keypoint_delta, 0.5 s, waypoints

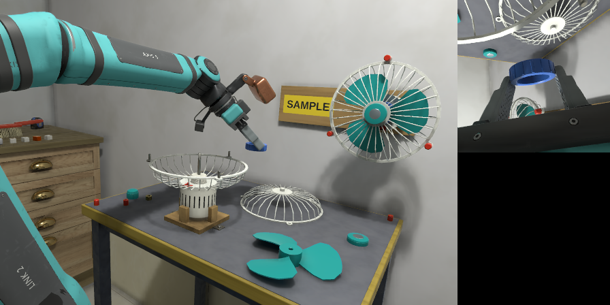R 80 133 808, 70 71 10, -15 1 99, 54. Camera 1185, 1 20 98, 100 -6 0

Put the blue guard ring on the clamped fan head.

R383474419502497578460497543
